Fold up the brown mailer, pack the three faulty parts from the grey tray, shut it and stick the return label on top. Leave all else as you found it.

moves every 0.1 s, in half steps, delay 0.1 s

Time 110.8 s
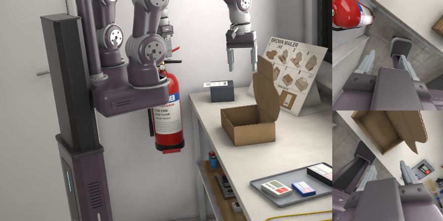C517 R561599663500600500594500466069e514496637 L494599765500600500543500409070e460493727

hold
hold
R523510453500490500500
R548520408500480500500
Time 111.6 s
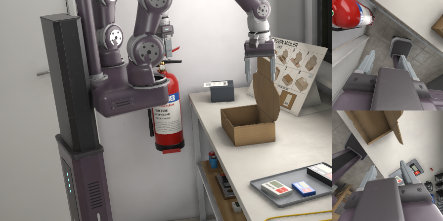C517 R574604639500600501599501483069e522499629 L494599765500600500542500409070e460493727

R558524383498476499500
R558524386496476498503
R560526387496476498500
R558526386498476499500
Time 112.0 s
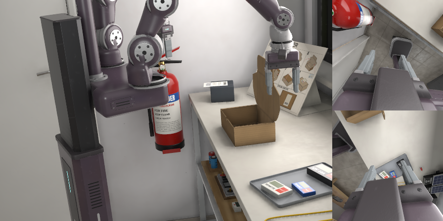C517 R587610616499600501600501500072e533506618 L494599765500600500542500409070e460493727

R559526384499476497500
R558530386497476496500
R555544393496476498500
R548564403496476498500
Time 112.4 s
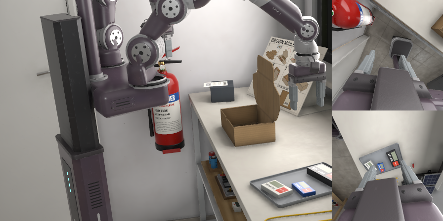C517 R599616593499600501598500518072e542517606 L494599765500600500542500409070e460493727

R535590428499476497500
R522610455499478497500
R511622478496484498500
R504618493
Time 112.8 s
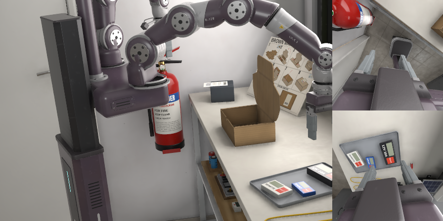C517 R606636579499600501594501533072e551537596 L494599764500600500542500409070e460493727

R499576502499498497500
hold
hold
hold
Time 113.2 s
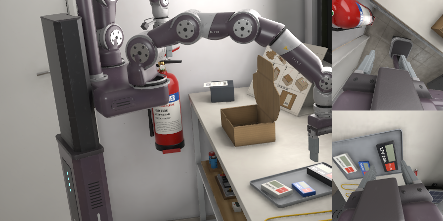C517 R607649579499600500594500535072e554549595 L494599764500600500542500409070e460493727

R497498501
hold
R497498501
R496498503
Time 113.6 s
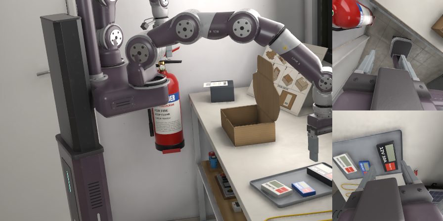C517 R607649579500600500594500535072e554549595 L494599764500600500542500409070e460493727

hold
hold
hold
R500534504500498500500
R503568508500494500500
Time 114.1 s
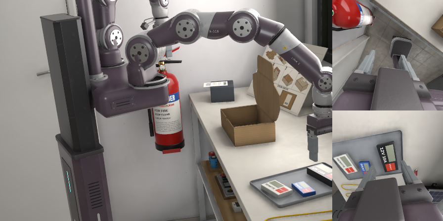C517 R606649579500600500594500535072e554549595 L494599764500600500542500409070e460493727

R501578507
R501562503
R499538502
R497518501499500497480
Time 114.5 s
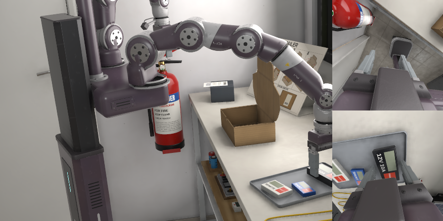C517 R607664581499600500593501537072e556561595 L494599764500600500542500409070e460493727

hold
hold
hold
R498498499500500500493
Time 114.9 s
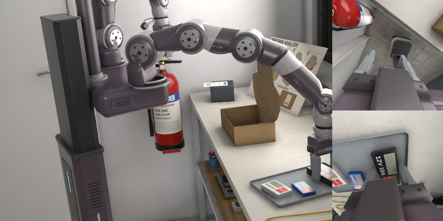C517 R607666581500600500593500537057e556563595 L494599765500600500542500409070e460493727

R498488499
R497468501500500500504
R499424502
R495388506500502500500
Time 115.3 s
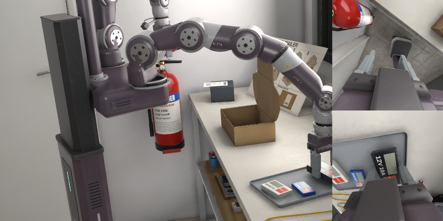C517 R607662581500600500593500537057e556561595 L494599764500600500542500409070e460493727

R479382525500510500500
R458396549500524500500
R440430573501544503500
R427462589501562503500
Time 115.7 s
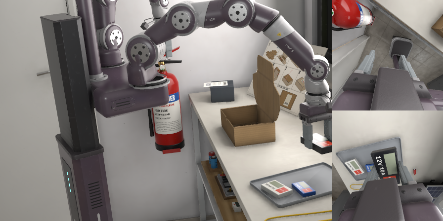C517 R602640587501600499597499526057e552538599 L494599764500600500542500409070e460493727

R422484595502570501500
R419492596502570501500
R419496596503570504500
R420496599501570503500
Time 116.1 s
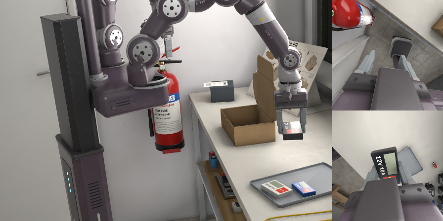C517 R586637606501600499597499477057e545524610 L494599765500600500542500409070e460493727

R425496603502572501500
R433496605502570501500
R443498610502570501500
R454498616502572501500
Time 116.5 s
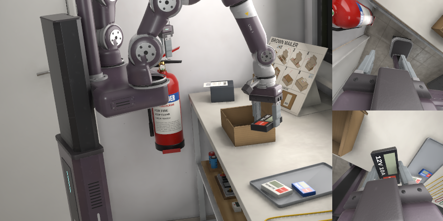C517 R571637628501600499574499432057e539518623 L494599765500600500542500409070e460493727

R469498621504572502500
R479498624504570502500
R487498625502566501500
R490500624503560499500
